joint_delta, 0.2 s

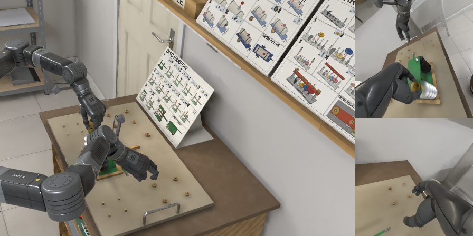R joints 122 53 -114 114 -122 71 -59, 562 -242 152, 29 30 -91, 71 -71 0, 69, tips 15 5 124, 24 89 125, 6 89 125, -10 41 66, -21 39 60. L joints 105 39 -89 104 98 -58 -3, 483 50 153, 0 1 -100, -39 92 1, 12, tips 16 -27 125, 15 -64 126, 6 -44 66, -10 -41 59, -21 -40 53. Torso joints 214. Base. Camera 64 -1255 1157, 43 70 -56, 88 -46 9

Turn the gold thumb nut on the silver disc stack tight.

R502501501500502501499501t500500500m500500500r500500500l500500499 L405452627386612358177488t499494499i501506499m500499500r499498499l500499500 T499 B500500500
